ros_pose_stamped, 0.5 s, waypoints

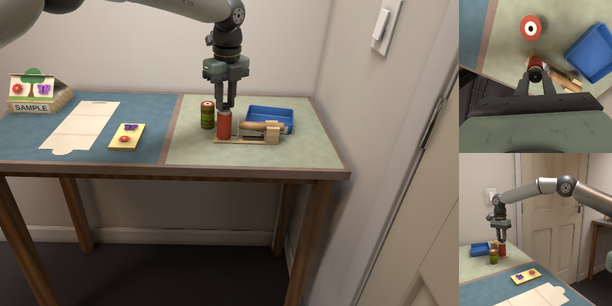R 526 -500 109, 0 0 -100, 58 -82 0, 26. Base. Camera -255 -507 466, 84 -1 -55, 1 -100 4
pose: {position: {x: 0.5256, y: -0.5004, z: 0.1087}, orientation: {x: -0.953, y: -0.302, z: -0.001, w: 0.001}}
gripper: {position: 0.0256}
base: {forward: 0.0000, left: 0.0000, turn_left: 0.000}

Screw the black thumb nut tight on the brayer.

pose: {position: {x: 0.5259, y: -0.5005, z: 0.1083}, orientation: {x: -0.971, y: 0.239, z: 0.000, w: 0.001}}
gripper: {position: 0.0000}
base: {forward: 0.0002, left: 0.0000, turn_left: 0.000}
